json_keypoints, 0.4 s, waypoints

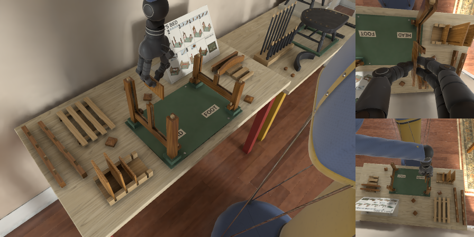R 677 -67 1091, 4 8 -100, 40 91 9, 2, tips 0 -13 176, 15 11 178, -15 11 178. Base. Camera 317 528 1694, 26 -59 -77, -91 -42 2
{"arm": {"points": [672.1, -77.0, 1210.0, 672.9, -77.3, 1089.6, 681.6, -57.4, 1091.5], "thumb": [0.0, -13.2, 175.9], "index": [15.2, 11.0, 177.6], "middle": [-15.2, 11.2, 177.7]}, "base": [0.0, 0.0, 0.000]}

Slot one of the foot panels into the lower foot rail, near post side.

{"arm": {"points": [620.7, -214.7, 1200.6, 621.8, -214.8, 1080.2, 629.6, -196.5, 1081.9], "thumb": [0.0, 8.1, 165.6], "index": [15.2, -5.2, 170.3], "middle": [-15.2, -5.0, 170.4]}}
